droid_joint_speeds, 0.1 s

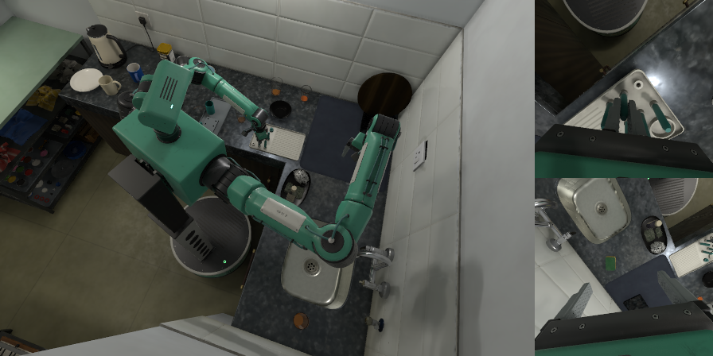R joints 9 111 5 104 114 -98 15, 427 -547 1362, 0 0 -100, 0 100 0, 110. L joints 73 13 -106 92 -109 71 -123, 501 -30 908, 0 -1 -100, 47 88 -1, 12. Torso joints 802. Base. Camera -169 -551 2223, 35 23 -91, 62 -79 4

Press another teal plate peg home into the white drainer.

[-0.01, 0.00, 0.01, -0.01, 0.00, 0.00, 0.00, 0.00, -0.06, -0.03, -0.03, -0.08, -0.04, -0.05, -0.02, 1.00, -0.001, 0.000, 0.000, 0.00]
